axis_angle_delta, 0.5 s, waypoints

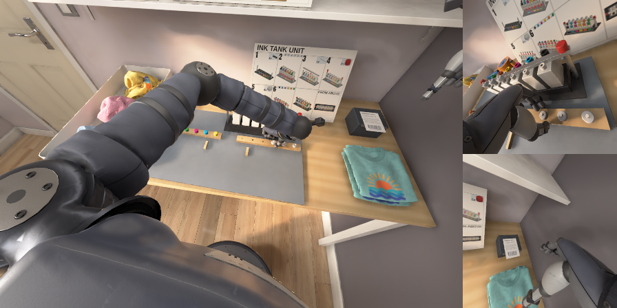R 700 -259 342, 0 0 -100, 89 -46 0, 96, tips 15 -12 123, 21 106 124, 4 106 125, -13 107 122, -28 104 102. L 602 80 35, 0 0 -100, -69 -72 0, 29, tips 15 -25 124, 24 -69 126, 6 -68 125, -10 -40 66, -21 -39 60. Base. Head 27 56. Camera 113 32 614, 50 25 -83, 46 -89 0

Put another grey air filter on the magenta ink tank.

right position: 0.0 0.0 0.0; rotation: -0.18 0.29 0.94 0.4
left position: 0.0 0.0 -0.1; rotation: -0.81 0.44 -0.38 0.2; gripper: 1.3; thumb: 0.0 -0.7 0.0; index: 0.0 1.0 -0.1; middle: 0.0 0.7 0.0; ring: 0.0 0.0 0.0; little: 0.0 0.0 0.0
base: 0.0 0.0 0.0
head: -0.2 -0.1
